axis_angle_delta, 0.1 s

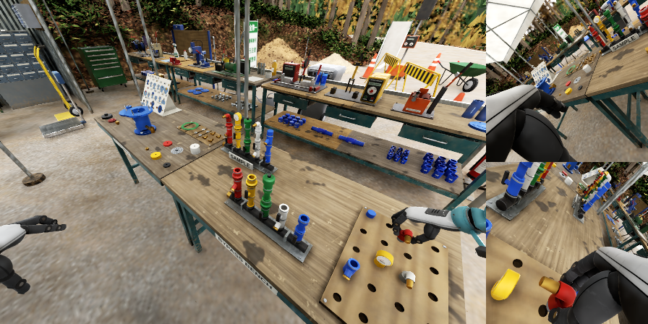R 361 -551 103, -1 0 -100, 91 42 -1, 23, tips 15 27 125, 25 63 126, 6 65 125. L 373 389 229, 26 -2 -97, -96 10 -26, 96, tips 15 12 123, 21 -106 124, 4 -106 125. Base. Head -8 38. Camera 134 -12 620, 78 -11 -61, -14 -99 0

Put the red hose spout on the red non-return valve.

right position: 3.3 4.1 1.6; rotation: 0.74 -0.67 0.05 0.4; gripper: 0.8; thumb: 0.1 1.3 -0.3; index: -0.1 -0.8 -0.2; middle: 0.0 -0.5 -0.2
left position: 0.0 0.0 0.0
base: 0.0 0.0 0.0
head: 0.1 0.0
